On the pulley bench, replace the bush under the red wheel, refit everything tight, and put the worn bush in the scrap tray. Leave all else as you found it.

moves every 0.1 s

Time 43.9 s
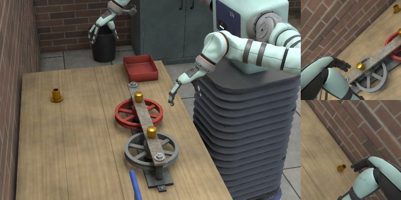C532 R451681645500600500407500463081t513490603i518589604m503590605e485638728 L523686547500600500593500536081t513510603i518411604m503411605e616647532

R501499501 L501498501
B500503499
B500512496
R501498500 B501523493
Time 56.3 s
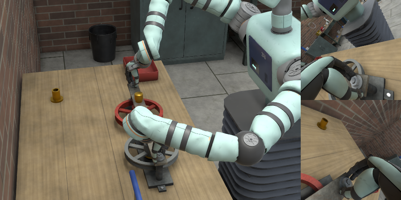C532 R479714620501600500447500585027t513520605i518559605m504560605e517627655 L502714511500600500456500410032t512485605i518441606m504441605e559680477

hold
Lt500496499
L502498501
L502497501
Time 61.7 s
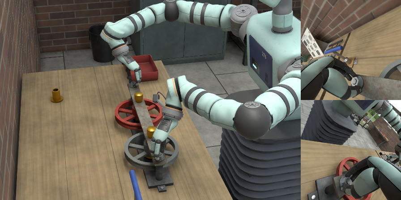C532 R479714620500600500566500425018t513525604i519554605m503557605e518663680 L503713512500600500551500586026t513480604i518441605m504441605e560657473

R502498500500540500500t499494500i499505500m500502500 L502499500501540500500t500502500i500499500
R502498500500550500500i499505500 L502498500500550500500t500499500i500501500
R502498501500554500500i499503500 L502498500500554501500t500497500
R501499501500555500500i500501500 L501498500501555501500t500498500
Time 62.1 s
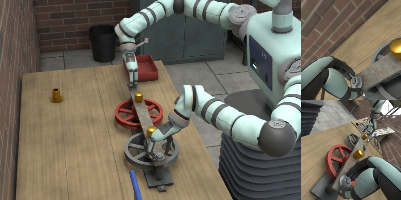C532 R479714620500600501502501400027t512520604i518560605m503559605e527659694 L503713512501600500594499533029t513482605i518440605m504441605e575663463

R501499500500552500500i500499500 L500498499501553501500
R501499500500549500500 L500499499501550501500
R501499499500548500500 L500499499501548501500
R501499499499548501500 L500498500501547500500
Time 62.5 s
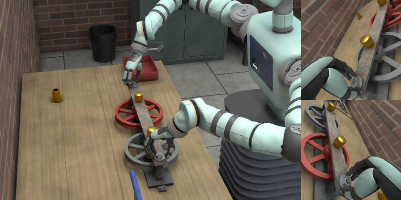C532 R480714620502600501432502426027t512519604i518559605m503559605e532651698 L503713512500600499591499458028t513481605i518440605m504441605e584663459

R500498500499550501500 L500498500501549500500
R500498500500553501500 L500499500501553500500
R500498500501555501500 L500499500501555500500
R499499500501556501500e473496462 L500498501501555501500
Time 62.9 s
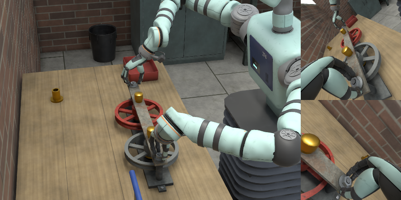C532 R480714620501600499400501495027t512519604i518559605m503559605e526651691 L503713511501600500535500406028t513481605i518440605m504441605e576669463

R500499500501556500500e473488453 L501498502500555501500
R501498500501555500500e477480449 L502498502499556500500
R501497501501543501500 L502498501499543500500
R501497501502521500500 L501498501499521500500
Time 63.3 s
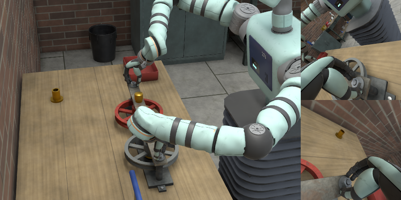C532 R479714620500600499425500566027t512519604i518559605m503559605e517644672 L503713511500600501460501408028t513481605i518440605m504441605e561670473

hold
R502498501
R502498501500500500500
hold
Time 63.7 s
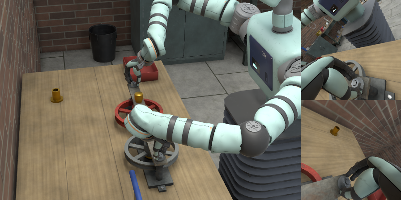C532 R479714620500600500428500569027t512519604i518559605m503559605e516643671 L503713512500600500456500410028t513481605i518440605m504441605e560670474

hold
hold
hold
L501499500
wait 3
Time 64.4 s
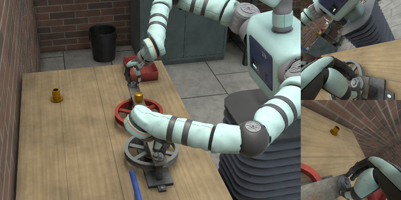C532 R479714620500600500428500569027t512519604i518559605m503559605e516643671 L503714511500600500456500410028t513481605i518440605m504441605e560670474

R501499500500499500500t500505500i500495500m501496500 L502499500500499500500t500494500i500504500m500505500
R501499500500498500500 L502498501500498500500
R501499501500496500500m500496500 L501498501500496500500i500504500m500505500
R501499501500493500500t500504500i500496500m500496500 L501499500500492500500t500500499i500504500m500504500
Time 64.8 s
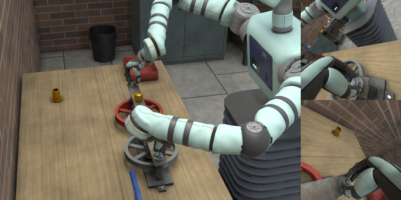C532 R479714620501600500425500566019t512523604i518555605m504555605e516644671 L503714511500600500460500408019t513477605i518444605m504446605e561670473

R501498501500485500500t501507499i500495499m500498500 L501499501500484500500t500494498i500502499m500502499
R501498501499475500500t502519493i499487495m500495497 L501498501500475500500t502479492i499512496m500506497
R501499501499461500500t503525490i499484494m500494497 L501498501500462500500t505463482i499522490m500512494
R501499502499450500500t502526488i499484493m500494497 L501498501499451501500
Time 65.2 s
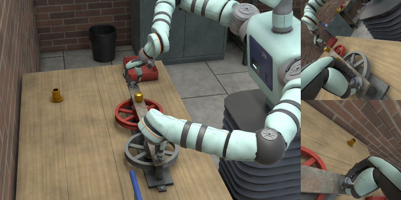C532 R479714619501600500406501534013t514527604i518552605m503552604e520648681 L503714511501600500497500400012t513472603i517447604m504448604e569671468

R501498502499446501500t502528486i499481492m500492497 L500497501499446501500t504466481i500523489m500512494e535488479
R500498502499445501500t502531484i499478490m501490496 L499498501500445500500t502465479i503526487m501513494
R500499503500446500500t502532482i499476488m501489495 L499498500501447500500t498467480
R500499503500448500500t502533481i499474487m501486494 L499498500501449501500t495471483i501521490m502511495
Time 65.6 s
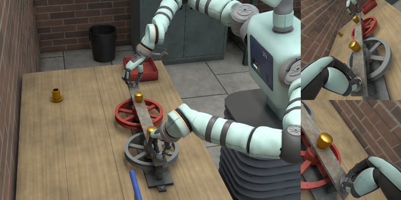C532 R480714619501600501415502447010t516530603i517552605m503553604e530651696 L503714512501600500577499436006t521468603i517448604m502450604e582664460

R499499503499450500500t500529484i500477489m501487495 L500498500500451500500t492478489i500516494m502507497
R498499502499451500500t498524489i499481492m501489496 L500498500500452500500t489484493i500511496m501505498
R498499502499451500500t496518492i499486494m501492497e493518495 L499498500500450500500t488492496i500507498m501503498
R498498502499448500500t494513495i500489496m501495498 L498499499500447500500t490496498i501504499m501502499
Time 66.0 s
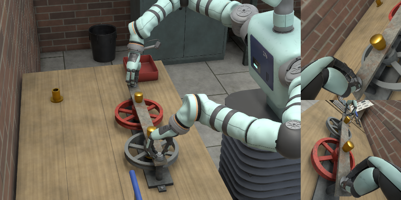C532 R480714620501600501465501406009t517530603i515552605m503552605e531654697 L503713512500600501600500496010t516470603i517448604m503447605e581661460

R498498502499445500500t492508497i503491497m501496498 L498499497499445500500t494497499i501502500
R498499500499444500500t492504498i501493498m501497499 L499499497499444499500t496494498i500502499m500505498
R499499499499444500500t494504499i500494499 L501499497499444499500t498485495i499507498m500508497
R499498498499445500500t494506498i499494498m500494498 L501499497499444500500t501476490i499513495m500510496
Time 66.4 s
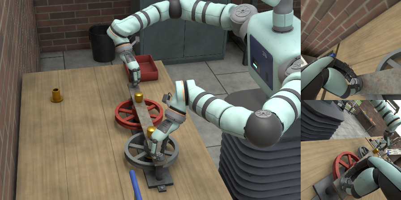C532 R480714620500600499555499416012t513528604i518551605m504553605e522663686 L502713512500600501563499578012t512473604i518449604m504447605e565660469

R500498498500457500500t496513495i499490496m500492497 L501498497499457500500t502471486i498516493m500512495
R500498498501479501500t498519492i499486494m500491496 L502498497499479500500t502470486
R501498497501494501500t498518493i499487495 Lt502471486m501512495
Rt498520492i498486495m500490496 Lt502473487i500514494
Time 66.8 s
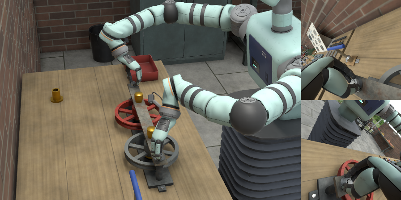C532 R480714621500600500577500436011t513528603i519550604m503553605e517664677 L502713512499600500538501593011t512472604i516450604m503448605e557655476

Rt499521491i498486494 Lt500476490i501512496m501509496
R500498497500501500500t499511496i499493497m500495498 Lt500488496i500506498m500505498
R500498497500502500500t500501500i501500500m501500500 L503499498500501499500t499500500i499500500m499500500
R500498497500503500500t500499500i501501500m501501500 L502499498501503499500t499501500i499499500m499499500
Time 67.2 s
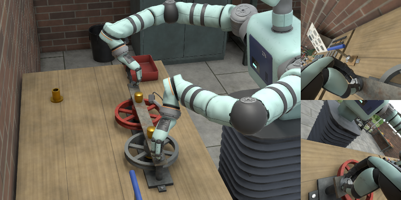C532 R479714620500600500576500435013t513527604i519551605m503553605e517664677 L502713512500600499539501592013t513474604i518448605m503447605e557655476

R500498497500505500500t500499500i501502500m500502500 L502499498501506500500t499501500i499499500m499498500
R501498498500512500500t499498500i500502500m500502500 L503499498500512500500t499501500i499498500m500498500
R501498499500521500500t499498500i500502500m500503500 L503499499500520500500t498501500i499497500m500497500
R501498499500532500500t499497500i500503500m500503500e511495522 L502500500501532500500t498505499i499493500m500495500
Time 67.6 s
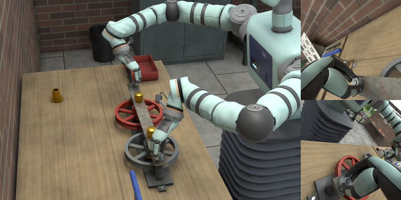C532 R479714620500600500558500418019t513524604i519555605m504556605e519664681 L502713511500600500559500581020t513477605i517446605m503445605e561657473

R501498499500545500500 L502500500501545499500i500493500m500496500
R501498500500553500500 L502499500501553500500t499504499i501495500
R502498501500555500500t500498500i499502500m500501500 L502498500501556501500t500501500i501499500
R502499501500554500500t500498500i499502500m500501500 L501498500500555501500i501501501
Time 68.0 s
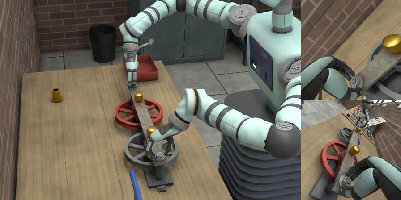C532 R479714620500600501483501401023t513522604i519557605m503558605e528658695 L503714511501600500599499516028t512481604i517440605m503441605e576663462

R501498500500551500500t500498500i499502500 L501498500500553501500
R501499499499548500500t500498500m500501500 L500499500501551501500
R501499499499547500500 L499498499502549501500
R501498500500548501500 L499497499501548501500
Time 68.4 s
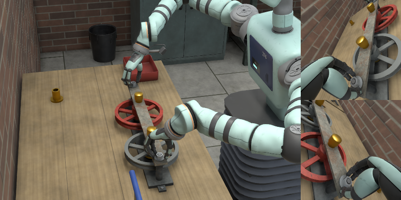C532 R480714620502600500422502438026t513520604i518558605m503559605e532651698 L503714511501600499583498444027t512481604i518441606m503441605e583663459

R500498500500551501500e487496485 L500498500501550501500
R499498500500555501500 L501498500501553501500
R500498500500556501500 L501498500501555501500
R500498500501556501500 L500499501501556500500
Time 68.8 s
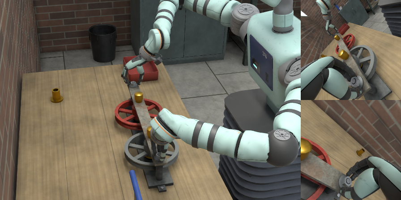C532 R480714620501600499401501515026t513520604i518559605m503559605e525650689 L503714511500600500517500401027t512481604i518441606m503441605e575669464

R500498500501556500500 L501499502500556500500
R501498501501553500500e479483451 L501498501499553500500
R502497501502534500500 L501497501499534500500
R502497501502513500500 L501497501499513500500
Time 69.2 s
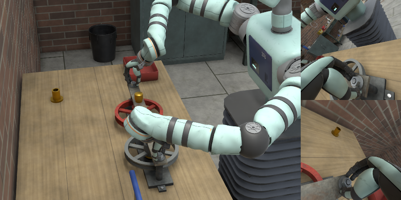C532 R479714620500600500428500569026t513520604i518559605m503559605e516644672 L502714511500600501456501410027t512481604i518441606m503441605e560671474

R502498501
hold
Rt500501500i500499500m500499500 Lt501499500i500503499m501502500
R501499500500499500500t500504500i500496500m500496500 L501499500500499500500t501496500i500506500m501505500
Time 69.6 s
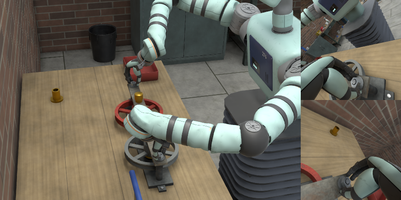C532 R479714620500600500428500569026t513520604i518558605m503559605e516644671 L503714511500600500456500410025t512480604i518443605m503442605e560670474

R501499500500498500500 L501499500500498500500
R501499500500496500500i500496500m500496500 L501499501500496500500t500496500i500504500m500505500
R501498501500493500500t500503500i500496500m500496500 L501499501500493500500t500497500i500500499
R501498501500485500500 L502499500500485500500t500497500
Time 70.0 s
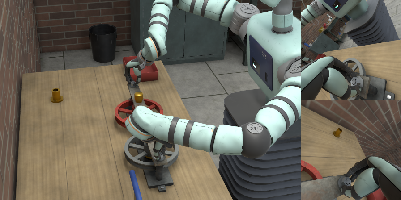C532 R479714620500600500422500562018t513524604i518554605m504554605e516645672 L503714511500600500464500407017t513476604i518445605m504447605e561671473

R501499500500476500500t500504499i499497499m500499500 L501498500500476500500t500495499i500506499m500502499e516499487
R501499500499463500500t502519494i499488496m500495498 L501498500500463500500t502476491i499519494m500509497
R501499501499452500500t504533484i499479490m500491495 L501498500499451500500t505462478i498530486m500515493
R502498502500446500500t506542473i499472485m501486493 L502498500500445501500t507459473i498531482m501516492
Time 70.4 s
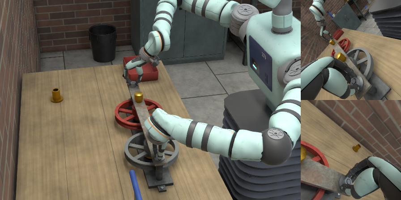C532 R479714619501600500402501518013t514526604i517552605m503552604e522650686 L503714511501600499514499401011t511472603i519448605m503450604e572670465

R501498502500444500500t506542472i499472484 L502498500500444501500t508462477i498530484m501514493
R501498503499446500500t501536476i500470483m501484492 L502498500500447500500t508469484i497525488m501511495
R502498503499448500500t495529482i499473485m500485493 L502498500500449500500t509476489i497521491m499509496
R502498502499450500500t491522488i499478490m500489496 L502498500500450500500t509483493i498516494m500506497
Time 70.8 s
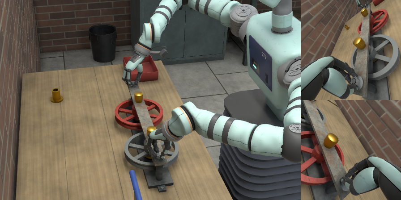C532 R480714619501600501426502433001t523537600i518551604m502550604e531652697 L503714511501600499586499450009t508471603i522450605m503450604e583662459

R501498502499452500500t488515493i499482493m501493497 L503498501500451500500t509490497i497511496m500503499
R500497503499451500500t493507497i499490496m503495498e494518496 L503498502500451501500t509495499i495508498m500501500
R499498505499448500500t492498502i499492498m502494499 L502499502499447501500t506498500i497508498
R499498504499445500500t492494503i498496499m501496499 L501499502499445500500t503499500i498508498m501500500
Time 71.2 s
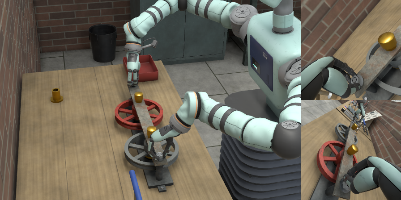C532 R480714619500600501493501400000t522543598i518548604m503551605e529657696 L503714511500600501597500525012t514473604i519446606m503450605e579661461

R499499503499444500500t491492504i499497499m501496499 L500499502499444500500t501500500i498507498m500499500
R498499503499444500500t491491504i499498499m501497499 L500499502499444500500t499500500m500498501
R498499502499445499500t491490504m501498499 L500499502499445499500t499500500i499505499
R498500501500455500500t491489504i500499500 L500498502498455499500t500498499i499507498m500501500
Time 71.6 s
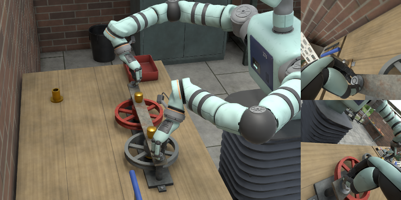C532 R481713620501600499568499427000t522541599i517548604m503551606e519664682 L503714512500600501549499587014t513475604i518446606m503449605e562658472

R498500500500477500500t491489504m500498499 L500497501498477500500t501496499
R498500500i500500501 Lt501496499
Lt501494499i500507498
Rt490488505
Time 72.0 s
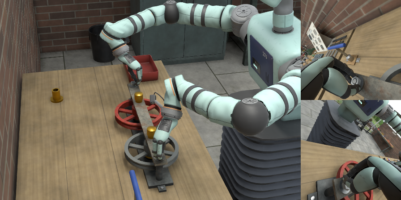C532 R480713620501600500576499435000t522540600i518549606m503551606e517665677 L503713511499600500538500593014t513474604i518447606m503450605e557655476

Rt491488505i500500499m500499500 Lt500497500i500504499
R498500499500501500500t491485505i500504500m500502500 L501499501500501499500t500500499i499500500m500499500
R498501499500503500500t490482504i500508500m500506500 L501499500500503500500t500501500i499499500
R498501499500505500500t490481504i500509500m500508499 L500499500500505500500t500502500i499499500m500498500
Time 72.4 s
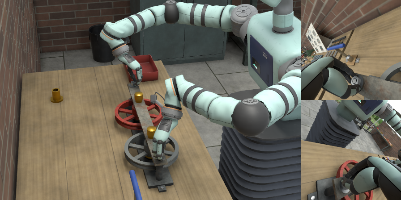C532 R480713620500600500574499433011t521531603i518554605m503554606e517665678 L503713512500600500541500591016t513475604i517445606m503449605e558655475

R499500499500510500500t489481503i500507500 L500499500500510500500t500503500i500498500m500497500
R501499499500519500500t491488501e507496514 L501499500500519500500t500504500i500498500m500497500
R503498500500531500500t497495500m500501500 L503498499500531500500t500506500i500495499m500492500
R503497500500544501500t501500500 L503498500501543500500t500504500m500494500
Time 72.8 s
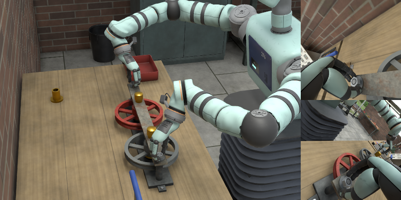C532 R479714620500600500545500411030t511517605i518559605m503559605e521663684 L503714512501600500571500571024t513480604i517442606m503443605e563659470

R502497500500552501500t502503500 L502498500501552500500t500502500i500498499e539511475
R501498500500555500500 L501498499500555501500
R500499500500555500500 L500498499500554501500
R500499500500552500500 L500500499501553500500
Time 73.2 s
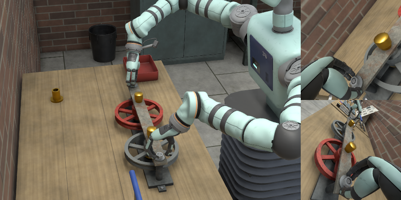C532 R480714620500600502475502403028t512519605i518559605m503559605e530657697 L503713512501600499600499507028t513481604i517441605m503441605e579662461

R501498500499550500500 L500499499501551500500
R502498499499549500500 L500498499501549501500
R501498499500549501500 L499498500502548501500
R500498500500551501500 L500499500501550500500
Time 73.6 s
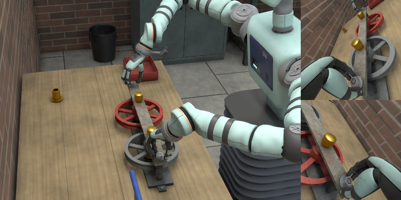C532 R480714620501600501411502454027t513520605i518559605m503559605e531652697 L503714511501600499571499430028t513481604i517441605m503441605e583663459

R499498500500554501500 L500498500500554500500
R499498500500556501500e474495465 L500498501501555500500
R500498500501556501500 L500498501501556500500
R500497501501556500500 L501498501500556500500
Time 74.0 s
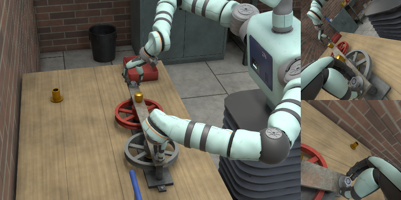C532 R480714620501600499406501535027t513520605i518559605m503559605e522650685 L503714511500600501496501400028t513481604i517441605m503441605e571670466

R501497501501553500500 L502498502499553500500
R501498501502534500500 L502498502499535500500
R502498501502513500500
hold
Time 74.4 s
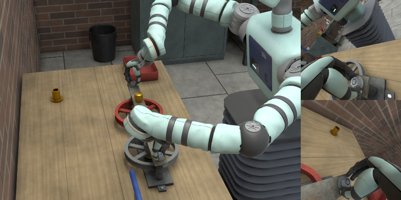C532 R479713620500600500428500570027t513520605i518559605m503559605e516645672 L503714511500600501456501410028t513481604i517441605m503441605e560670474

R502498500
R501498500500500500500t500503500i500498500m500498500 Lt500498500i501502500m500502500
R500499500500499500500t500506500i500495500m500496500 Lt500496500i501504500m500505500
R500499500500498500500m500496500 L500499500500498500500t500496500i500504500
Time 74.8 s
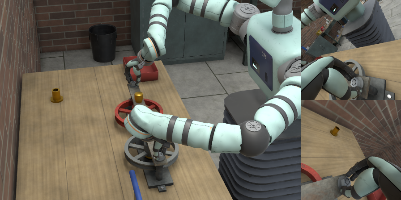C532 R479713620500600500427500569021t513523605i518556605m503557605e516645672 L503713511500600500457500410023t513479604i518443605m503443605e560670474

R501499501500496500500t500505500i500495500m500496500 L501499500500496500500t500496500i500504500m500505500
R502498501500493500500t500504499i500498499m500499500 L502498500500493500500t500497500i500504500m500504500
R501498501500486500500t502519493i499489496m500495498 L502498501500485501500t500497500
R501499500500476500500t504533484i499479491m501490496 L501499501500476500500t500494499i500504499m500502499
